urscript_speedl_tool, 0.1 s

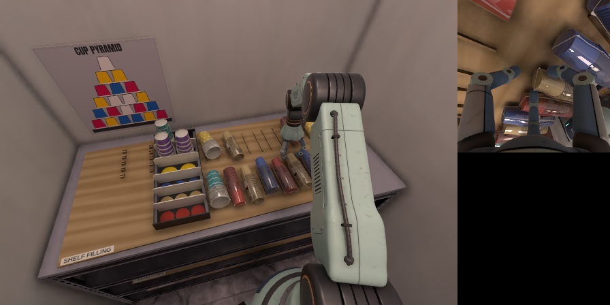R 269 692 598, 6 97 -22, 26 -23 -94, 51, tips 0 -33 146, 29 17 146, -29 17 146. Base. Camera 737, 0 75 66, 100 0 0

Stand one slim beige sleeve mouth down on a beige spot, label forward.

speedl(in_tool([0.004, -0.002, 0.024, 0.00, 0.00, 0.00]), a=5)
rq_move(168)
set_thumb([0.000, -0.043, 0.017])
set_index([0.051, 0.020, 0.017])
set_middle([-0.051, 0.020, 0.017])
set_base([0.000, 0.000, 0.00])
